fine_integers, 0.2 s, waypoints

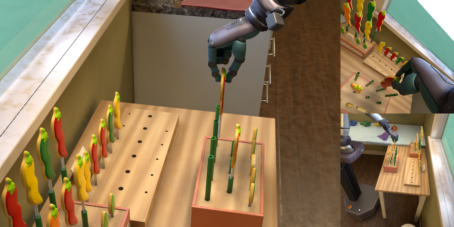R 444 288 354, 1 1 -100, 98 18 1, 0, tips 15 37 124, 16 57 125, 7 44 67, -10 42 60, -21 40 54. Base. Camera 250 1181 863, 28 -78 -56, -94 -34 2
44443,28796,35385,-20155,-24093,-160,0,1505,3702,12436,1617,5663,12532,685,4437,6673,-1017,4158,5956,-2143,4021,5408,0,0,0

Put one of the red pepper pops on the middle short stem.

41888,28374,32734,-20050,-24127,-29,52,1625,4242,12237,1695,5144,12366,683,4437,6686,-1029,4175,5859,-2097,4014,5427,8,18,0
